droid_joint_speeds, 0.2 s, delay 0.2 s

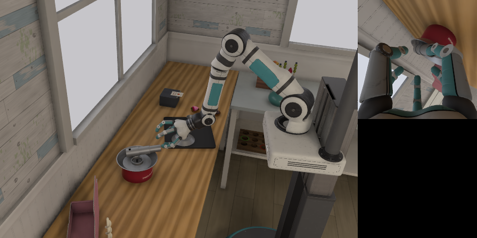R joints 22 50 122 -35 -53 -74, 634 -112 952, 85 14 -51, -6 98 17, 72, tips 0 -45 147, 41 -14 147, 26 35 147, -26 35 147, -41 -14 147. Torso joints 813. Base. Camera 418 1352 2004, 8 -84 -53, -99 -12 5

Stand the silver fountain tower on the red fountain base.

[0.17, 0.52, -0.20, -0.22, -0.73, 0.19, 0.55, 0.000, 0.000, 0.000, 0.000, 0.000, 0.000, 0.000, 0.000, 0.000, 0.000, 0.000, 0.000, 0.000, 0.000, 0.000, 0.000, 0.000, 0.000, 0.00]
